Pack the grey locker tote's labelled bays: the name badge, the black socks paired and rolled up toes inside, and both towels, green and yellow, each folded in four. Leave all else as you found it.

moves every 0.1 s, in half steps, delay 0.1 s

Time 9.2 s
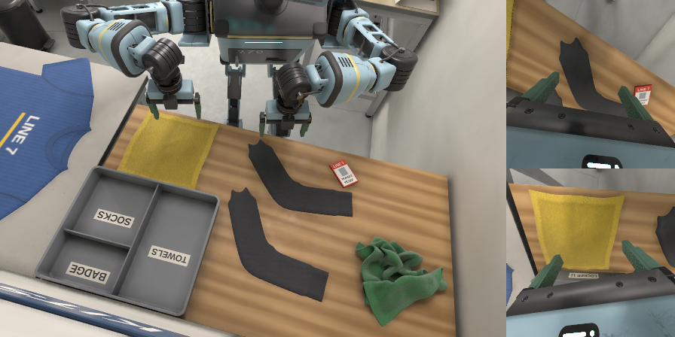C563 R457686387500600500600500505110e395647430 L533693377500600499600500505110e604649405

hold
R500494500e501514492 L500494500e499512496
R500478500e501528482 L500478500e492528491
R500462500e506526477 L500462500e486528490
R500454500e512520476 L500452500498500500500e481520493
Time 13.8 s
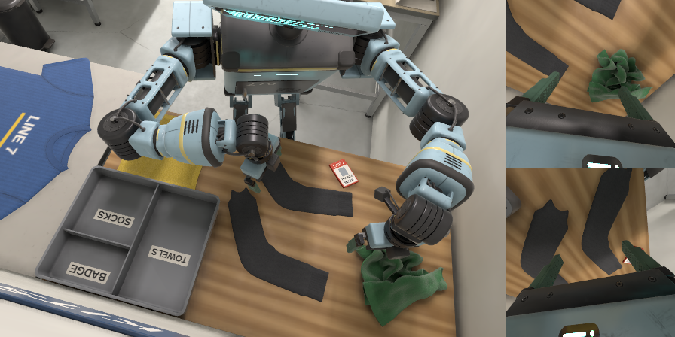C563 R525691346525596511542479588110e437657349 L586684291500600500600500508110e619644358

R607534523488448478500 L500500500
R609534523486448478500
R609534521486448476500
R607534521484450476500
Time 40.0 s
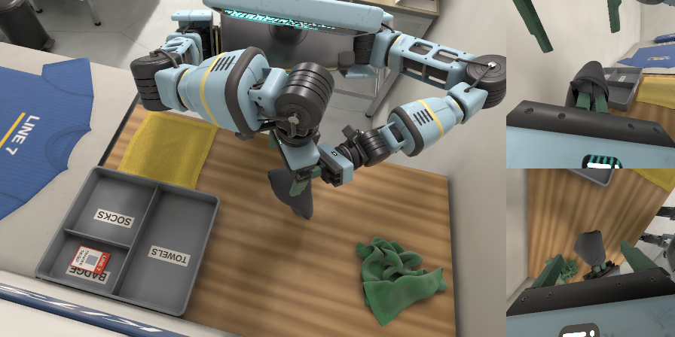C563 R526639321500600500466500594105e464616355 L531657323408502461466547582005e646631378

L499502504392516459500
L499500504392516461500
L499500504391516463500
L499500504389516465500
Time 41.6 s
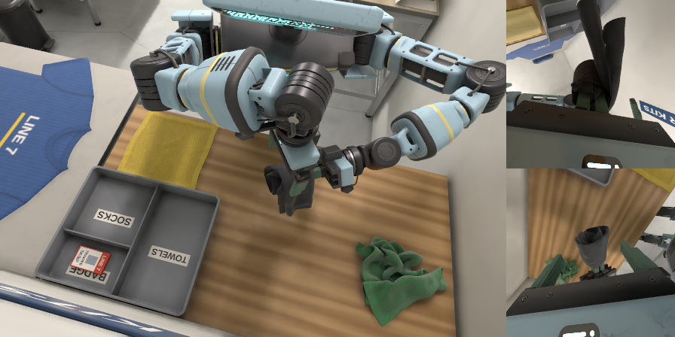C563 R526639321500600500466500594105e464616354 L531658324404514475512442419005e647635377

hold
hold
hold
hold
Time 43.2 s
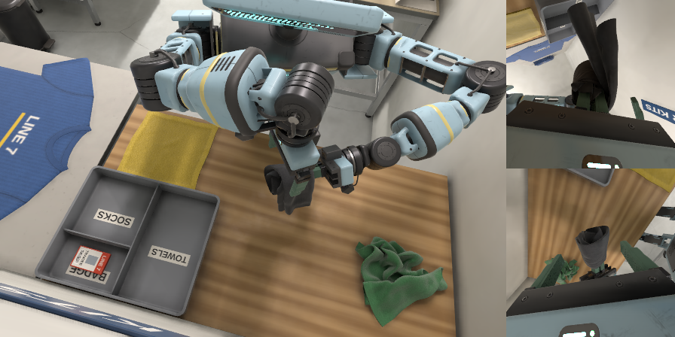C563 R526639321500600500466500594105e464616354 L530657324404514475512441420005e647635377

hold
hold
hold
hold
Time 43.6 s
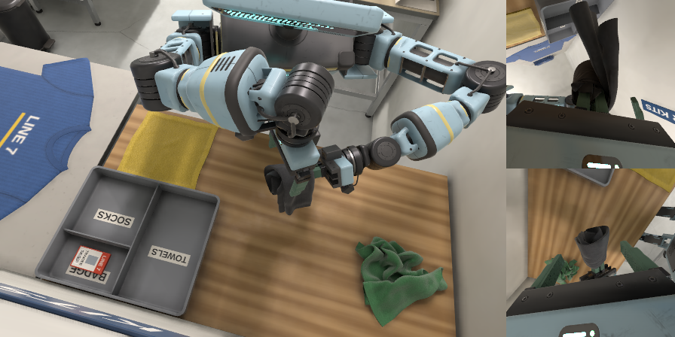C563 R526639321500600500466500594105e464616354 L530657324404514475512441420005e647635377

hold
hold
hold
hold
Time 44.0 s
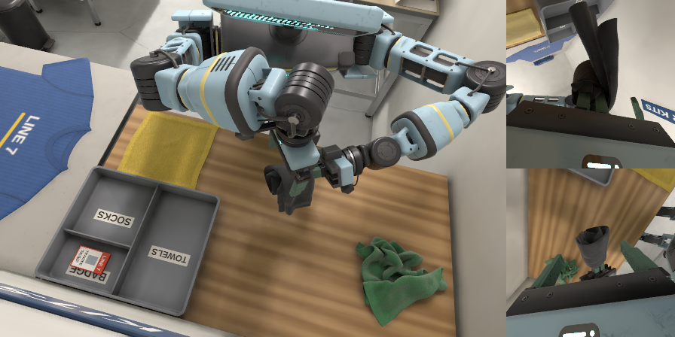C563 R526639321500600500466500594105e464616354 L530657324404514475512441420005e647635377

hold
hold
hold
hold
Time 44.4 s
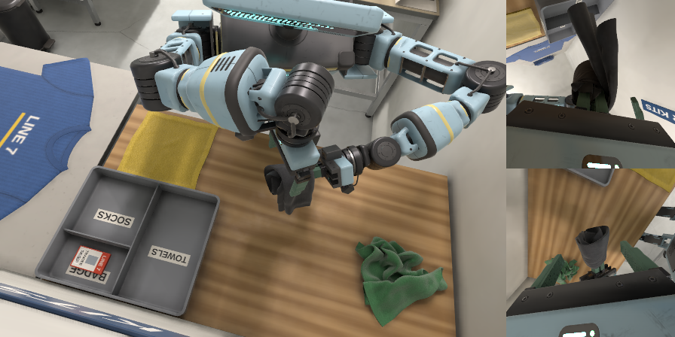C563 R526639321500600500466500594105e464616354 L530657324404514475512441420005e647635377

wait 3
R500516500500502500500
R500536500500504500500
R500560502500506500500 L500500500
R498576502500508500500e471532486
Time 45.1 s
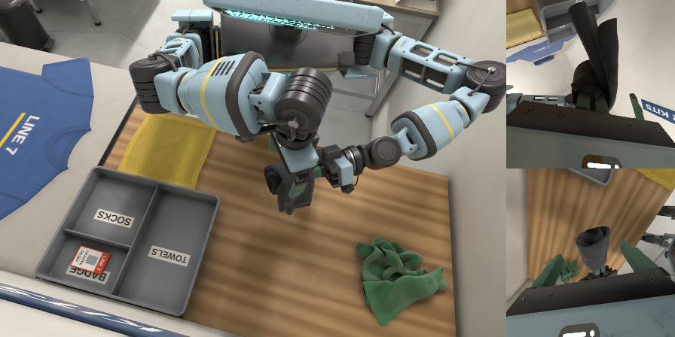C563 R526641322500600500466500594105e462618354 L531657324404514475512441420005e647635377

R498584502500508500500e471534486
R499580504500508500500e476534488
R499564504500506500500
R500544502500504500500
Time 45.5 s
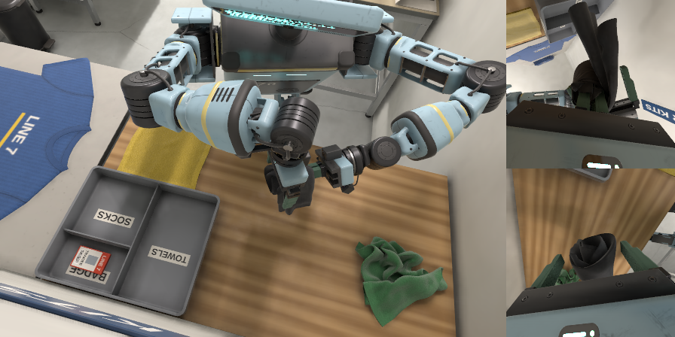C563 R526659322500600500473500596105e457625351 L531657324404514475512441420005e647635377

R500522500
R500508500500502500500
hold
hold
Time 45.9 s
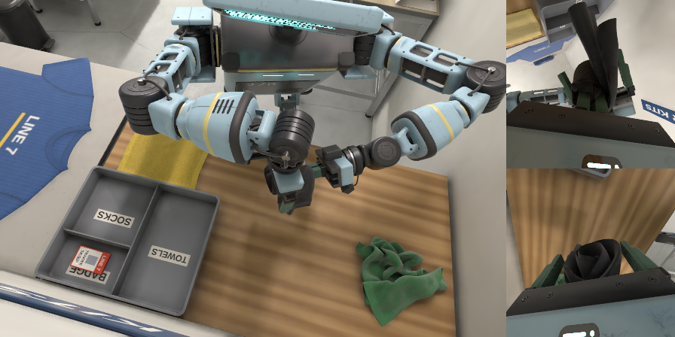C563 R525666322500600500475500597105e455628350 L531657324404514475512441420005e647635377

hold
R500498500500500500460 L500500500500500500510
R500498500500500500460 L500500500500500500509
R500500500500500500460
R500500500500500500490
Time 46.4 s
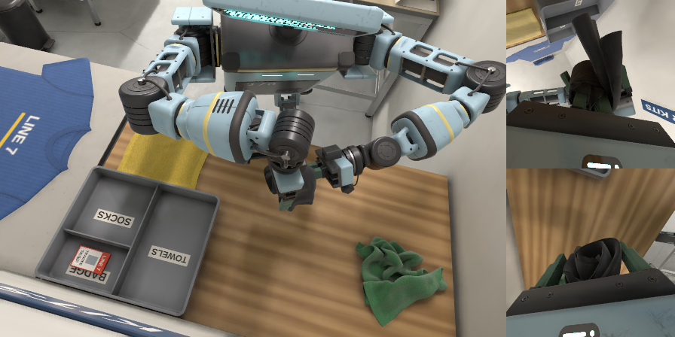C563 R525665322500600500475500597094e455628350 L531657324404514475512441420013e647635377

R500500500500500500490
R500500500500500500490
R500500500500500500490
R500500500500500500490
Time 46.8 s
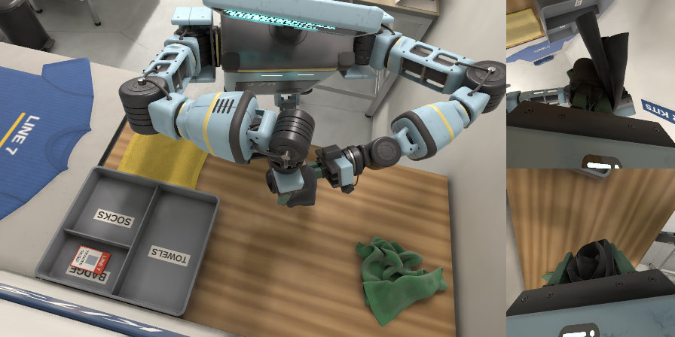C563 R525665322500600500475500597063e455628350 L531657324404514475512441420013e647635377

R500500500500500500490
R500500500500500500490
R500500500500500500490
R500500500500500500490
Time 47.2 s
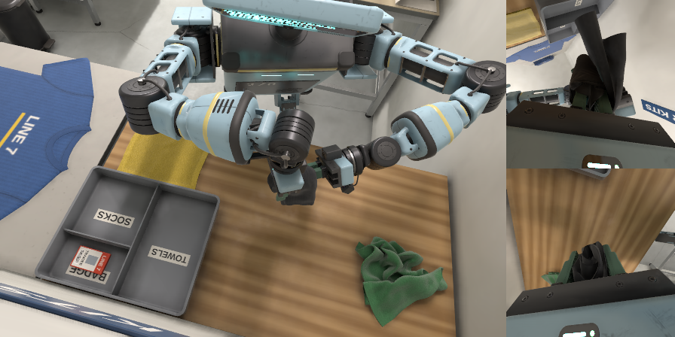C563 R525665322500600500475500597043e455628350 L531657324404514475512441420013e647635377

R500500500500500500490
R500500500500500500490
R500500500500500500490
R502500500500500500490
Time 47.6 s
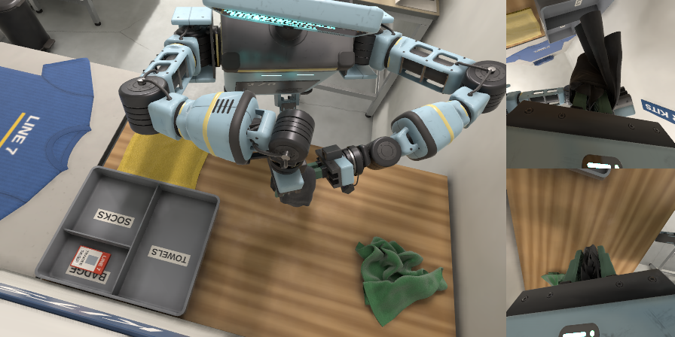C563 R525665323500600500475500597026e455628350 L531657323404514475512441420013e647635377

R502500500500500500490
R502500502500500498491
R502500502500500498491
R502500500500500500493
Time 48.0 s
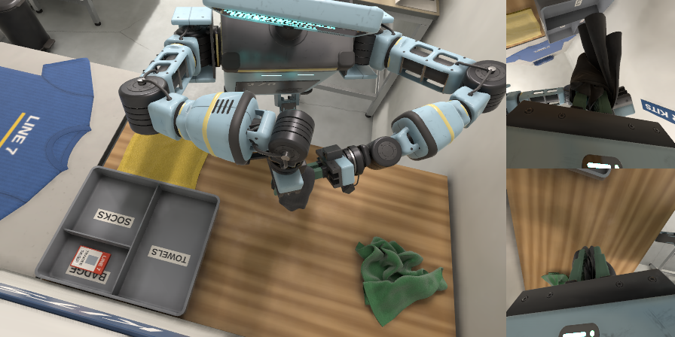C563 R525666322500600500475500597014e455628350 L531657324404514475512441420013e648635377

R502500500500500500493
R502498502500500500493
R502498502
hold
hold
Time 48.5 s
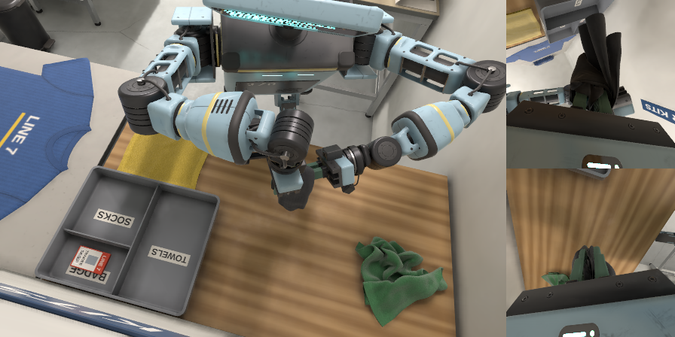C563 R525665322500600500475500597013e455628350 L531657324404514475512441420013e648635377

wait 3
R502498500 L498500500
L502500502
L507500503
R502498502 L513498506
L519498505498500498500
L523498506
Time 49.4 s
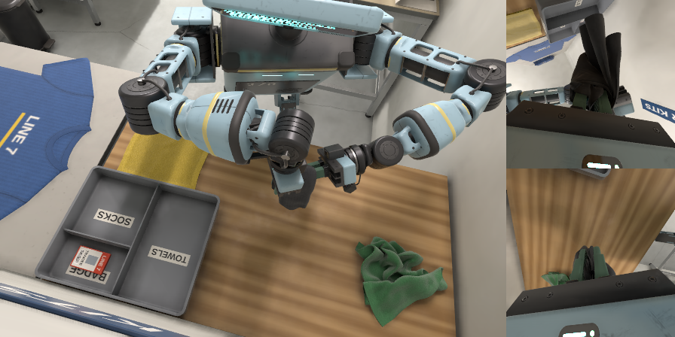C563 R526665323500600500475500597012e455628350 L532657324404514475512441420013e649635379

R498500498500500500500 L530498507
L542494509
L548494510
L544494511e526488536
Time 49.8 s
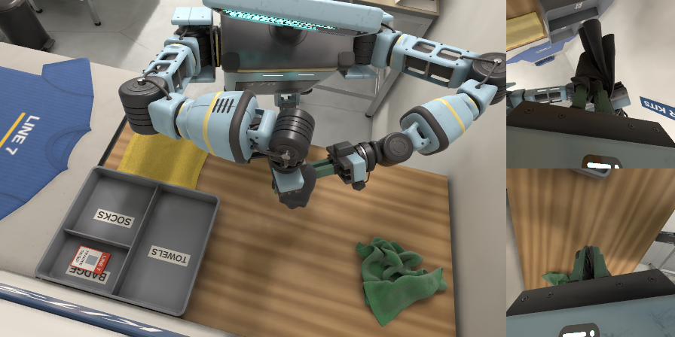C563 R526665323500600500475500597012e455628350 L537657325404514475512440421014e653634384

L534496509e519488529
L517496505e511494517
Le503500504
hold
